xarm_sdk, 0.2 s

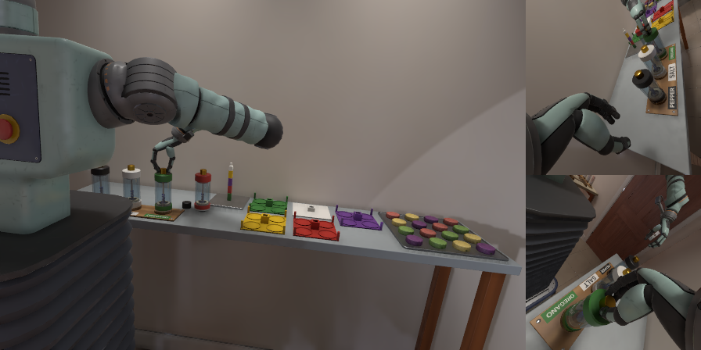R 383 -110 1004, 0 -1 -100, -11 99 -1, 15, tips 12 25 104, 20 54 105, 5 53 106. L 369 261 1047, 0 0 -100, -77 64 0, 33, tips 13 -17 104, 20 -62 105, 6 -62 105. Base. Camera -517 -514 1244, 97 8 -24, 11 -99 8
right.set_servo_cartesian([382.9, -110.3, 1003.7, -179.7, -0.2, -173.7])
right.set_gripper_position(160)
right.move_thumb(12.4, 25.5, 104.5)
right.move_index(20.3, 53.7, 105.3)
right.move_middle(4.8, 52.7, 105.6)
left.set_servo_cartesian([368.7, 261.3, 1046.7, 179.8, -0.2, -129.8])
left.set_gripper_position(343)
left.move_thumb(13.1, -16.7, 104.5)
left.move_index(20.0, -61.8, 105.5)
left.move_middle(5.8, -61.9, 105.0)
base.move(0.0, 0.0, 0.0)

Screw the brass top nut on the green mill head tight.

right.set_servo_cartesian([382.8, -110.7, 1003.3, -179.7, 0.2, -196.2])
right.set_gripper_position(6)
right.move_thumb(13.4, 37.5, 100.5)
right.move_index(19.3, 48.7, 103.3)
right.move_middle(4.8, 45.7, 102.6)
left.set_servo_cartesian([368.8, 261.3, 1046.6, 179.8, -0.2, -129.8])
left.set_gripper_position(341)
left.move_thumb(13.2, -16.2, 104.5)
left.move_index(20.3, -61.9, 105.5)
left.move_middle(5.8, -62.5, 105.4)
